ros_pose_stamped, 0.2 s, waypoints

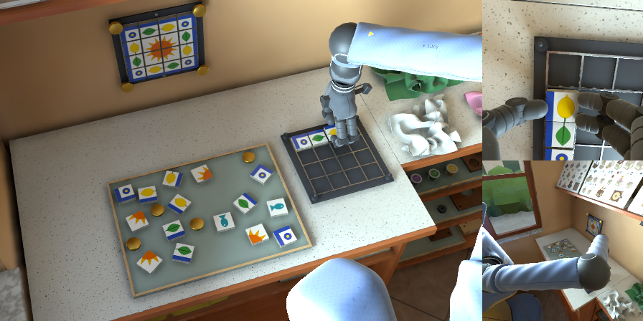R 812 -356 24, 0 -2 -100, -100 -1 0, 36, tips 0 -31 159, 15 27 160, -15 27 160. Base. Camera -117 233 1358, 55 -19 -81, -31 -95 1
pose: {position: {x: 0.8123, y: -0.3565, z: 0.0237}, orientation: {x: 0.710, y: -0.704, z: 0.007, w: 0.009}}
gripper: {position: 0.0356}
thumb: {thumb_x: 0.0000, thumb_y: -0.0306, thumb_z: 0.1590}
index: {index_x: 0.0152, index_y: 0.0274, index_z: 0.1604}
middle: {middle_x: -0.0152, middle_y: 0.0275, middle_z: 0.1602}
base: {forward: 0.0000, left: 0.0000, turn_left: 0.000}

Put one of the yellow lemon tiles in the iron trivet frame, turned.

pose: {position: {x: 0.8125, y: -0.3570, z: 0.0196}, orientation: {x: 0.710, y: -0.705, z: 0.007, w: 0.008}}
gripper: {position: 0.0206}
thumb: {thumb_x: 0.0000, thumb_y: -0.0225, thumb_z: 0.1556}
index: {index_x: 0.0152, index_y: 0.0207, index_z: 0.1575}
middle: {middle_x: -0.0152, middle_y: 0.0218, middle_z: 0.1580}
base: {forward: 0.0000, left: 0.0001, turn_left: 0.000}
